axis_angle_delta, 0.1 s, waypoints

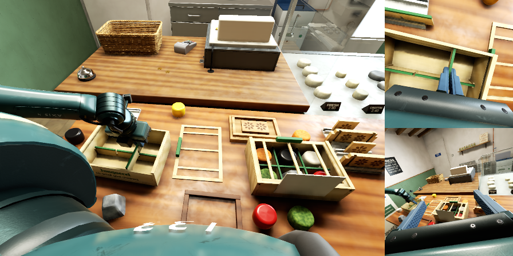R 379 -344 1208, 63 77 -7, 77 -63 -5, 110. L 350 386 926, 29 10 -95, 34 -94 0, 4. Base. Head 30 46. Camera 99 40 1399, 60 35 -72, 50 -87 0

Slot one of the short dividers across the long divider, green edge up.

right position: 0.0 0.0 -0.1
left position: 0.0 0.0 -0.6; rotation: -0.55 0.19 0.81 0.6; gripper: 0.0
base: 0.0 0.0 0.0
